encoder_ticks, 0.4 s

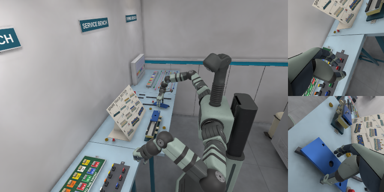R joints 133 66 29 82 44 -49 -134, 461 -406 23, 1 0 -100, 33 94 0, 69, tips 12 -3 104, 20 79 105, 5 79 105, -8 35 51. L joints 146 84 63 112 78 -14 -83, 428 373 152, 0 0 -100, -90 43 0, 24, tips 13 -21 104, 19 -57 105, 5 -57 105, -8 -34 55. Torso joints 671. Base. Camera 234 893 842, 26 -84 -48, -96 -26 -6
3565,2796,2377,2983,2553,1493,520,69,12,-3,104,20,79,105,5,79,105,-8,35,51,3712,3003,2768,3317,2934,1893,1105,24,13,-21,104,19,-57,105,5,-57,105,-8,-34,55,671,0,0,2048

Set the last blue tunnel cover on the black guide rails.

3561,2799,2374,2982,2550,1494,516,66,13,-1,104,20,79,105,5,79,105,-8,34,55,3712,3003,2768,3317,2933,1893,1105,24,13,-21,104,19,-57,105,5,-57,104,-8,-34,55,671,0,0,2048
